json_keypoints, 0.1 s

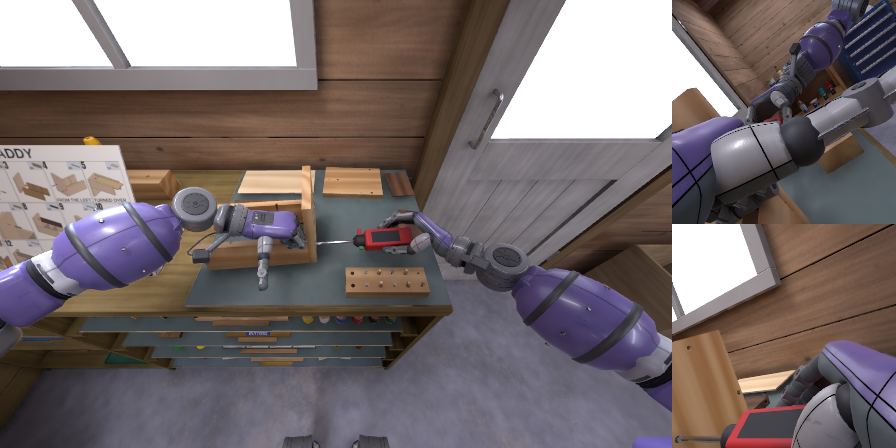R 477 -115 89, 7 88 -48, 94 10 32, 36, tips 16 20 124, 20 70 125, 4 71 125, -13 70 122. L 451 80 73, 6 -41 -91, -7 91 -41, 7, tips 123 -19 41, 20 -42 64, 5 -41 61, -10 -38 59. Base. Head 0 49. Camera 159 -1 500, 66 0 -75, 0 -100 0
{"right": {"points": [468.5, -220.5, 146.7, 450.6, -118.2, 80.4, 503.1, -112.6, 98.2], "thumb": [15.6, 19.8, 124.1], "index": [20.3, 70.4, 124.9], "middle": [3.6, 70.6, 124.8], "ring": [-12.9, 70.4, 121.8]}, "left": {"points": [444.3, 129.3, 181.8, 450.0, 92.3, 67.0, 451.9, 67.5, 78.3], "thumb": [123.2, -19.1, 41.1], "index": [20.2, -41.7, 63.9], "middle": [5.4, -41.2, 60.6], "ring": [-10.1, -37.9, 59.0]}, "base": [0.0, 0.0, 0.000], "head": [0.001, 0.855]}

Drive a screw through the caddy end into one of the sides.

{"right": {"points": [468.2, -214.0, 144.7, 455.7, -110.7, 81.6, 494.8, -106.4, 94.3], "thumb": [24.7, 58.8, 109.1], "index": [19.5, 49.9, 118.8], "middle": [4.9, 59.8, 120.9], "ring": [-12.7, 65.7, 120.9]}, "left": {"points": [443.5, 124.8, 168.1, 446.6, 88.9, 52.8, 448.5, 63.7, 64.0], "thumb": [123.8, -19.3, 41.3], "index": [20.1, -41.7, 63.8], "middle": [5.3, -41.2, 69.7], "ring": [-10.1, -38.0, 59.1]}, "head": [-0.002, 0.852]}
